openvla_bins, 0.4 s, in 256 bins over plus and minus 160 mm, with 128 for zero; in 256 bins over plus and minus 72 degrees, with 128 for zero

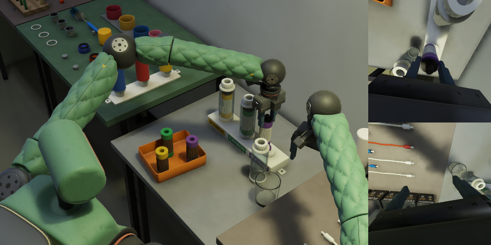R 369 117 1484, 2 76 65, -81 -37 45, 110. L 292 -6 1828, 1 77 64, 83 -37 42, 43. Camera 1292, -2 -76 -65

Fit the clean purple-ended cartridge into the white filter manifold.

128 128 128 128 128 128 255 140 128 132 128 128 128 72
